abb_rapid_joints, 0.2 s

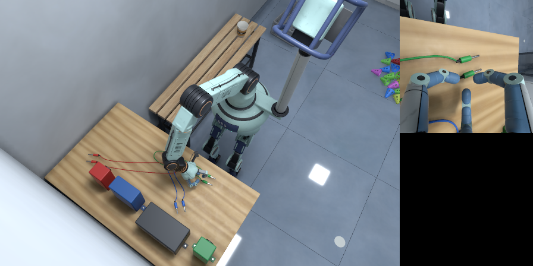R joints 8 51 101 35 52 -98, 408 54 42, -30 49 -82, 53 80 28, 28, tips 0 -22 133, 19 11 132, -19 11 132. Torso joints 309. Base. Camera 861 332 1551, -39 -25 -89, -57 82 2
MoveAbsJ [7.7,51.0,101.3,35.1,51.8,-97.8], vmax, fine, tool0;
g_MoveTo 28.2;
Set_thumb [0.0,-22.2,132.6];
Set_index [19.0,11.2,132.4];
Set_middle [-19.0,11.2,132.4];
Set_torso [308.9];
Set_base [0.0,0.0,0.0];

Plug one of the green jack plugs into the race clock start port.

MoveAbsJ [5.7,52.3,102.4,38.0,49.3,-98.3], vmax, fine, tool0;
Set_thumb [0.0,-21.8,133.0];
Set_index [19.2,11.0,132.0];
Set_middle [-19.2,11.0,132.0];
Set_base [0.0,0.1,0.0];
